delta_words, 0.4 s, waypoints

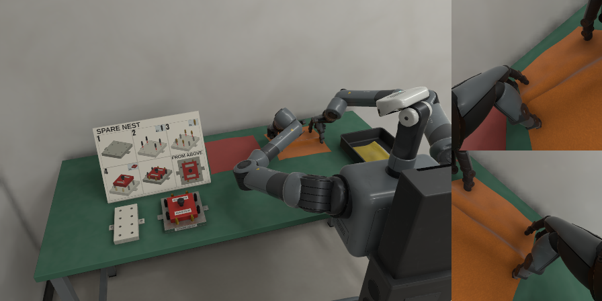R 386 941 1432, 0 100 1, -24 -1 97, 56, tips 17 -3 124, 28 95 125, 6 44 75, -13 40 67. L 192 942 1385, -1 100 1, 25 1 -97, 57, tips 17 3 123, 28 -95 125, 6 -44 75, -13 -40 67. Base. Camera 1778, -3 58 82, 100 6 0

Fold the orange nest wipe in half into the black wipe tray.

R down 4 near 1 open 1t500500500i500500500m500500500r500500500 L down 4 tipaway 0t500500500i500500500m500500500r500500500 B500500500
